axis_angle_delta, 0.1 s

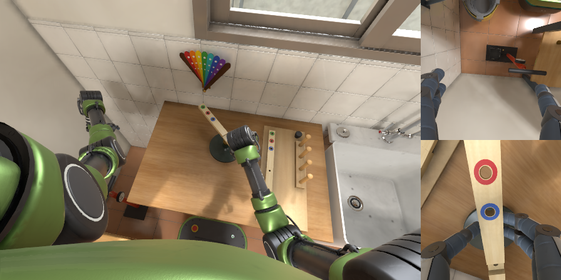R 472 -53 118, 3 12 -99, -71 70 6, 25, tips 0 -20 144, 12 22 146, -12 22 146. L 442 593 63, 0 0 -100, -100 0 0, 126, tips 0 75 145, 12 -74 147, -12 -74 147. Camera 97 14 908, 46 9 -88, 19 -98 0

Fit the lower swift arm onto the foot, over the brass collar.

right position: 0.0 0.0 -0.7; rotation: 0.69 -0.72 -0.10 0.3; gripper: 1.1; thumb: 0.0 2.7 -1.3; index: 0.0 -2.5 -1.1; middle: 0.0 -2.7 -1.2
left position: 0.0 0.0 0.0
